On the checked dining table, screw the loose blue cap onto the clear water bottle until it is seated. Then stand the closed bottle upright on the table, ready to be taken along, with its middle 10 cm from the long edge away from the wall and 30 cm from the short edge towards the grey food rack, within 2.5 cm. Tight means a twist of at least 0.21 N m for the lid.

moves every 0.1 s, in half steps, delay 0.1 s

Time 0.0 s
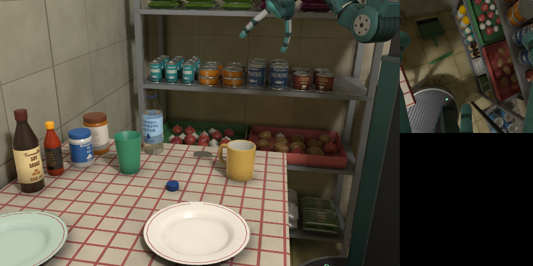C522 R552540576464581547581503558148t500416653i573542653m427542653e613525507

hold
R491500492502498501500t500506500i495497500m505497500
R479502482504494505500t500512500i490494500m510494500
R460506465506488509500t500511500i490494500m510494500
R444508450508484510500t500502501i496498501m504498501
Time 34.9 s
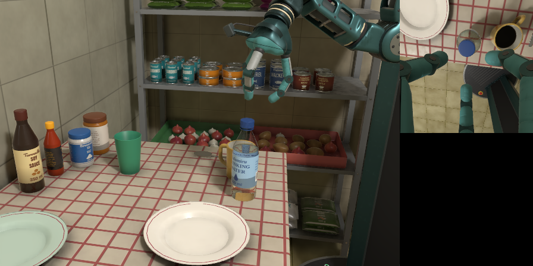C522 R534558463478597494555517582056t500464652i532518652m469518653e616533485

R504494500
R502498501501500503500
hold
hold
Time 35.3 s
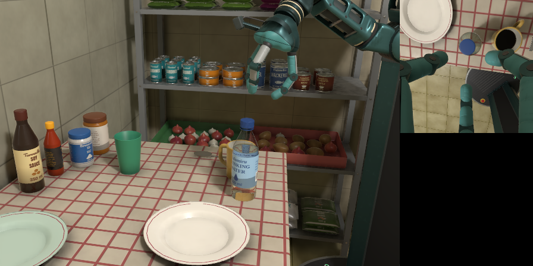C522 R535556463472596493554522581056t500464652i532518652m469518653e621533486

hold
hold
hold
hold
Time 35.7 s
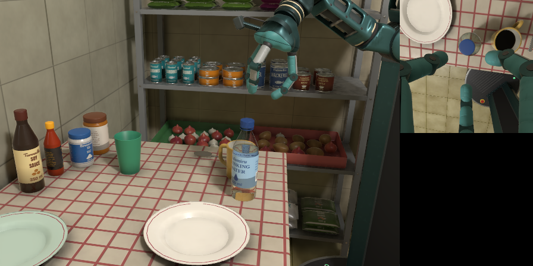C522 R535556463472596493554522581056t500464652i532518652m469518653e621533486

hold
hold
hold
hold
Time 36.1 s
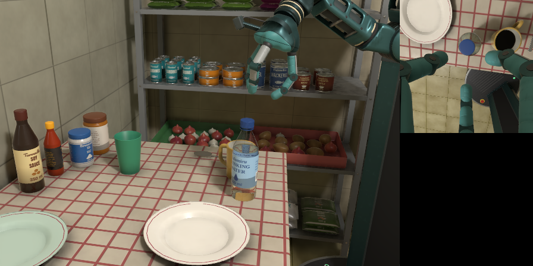C522 R535556463472596493554522581056t500464652i532518652m469518653e621533486

done
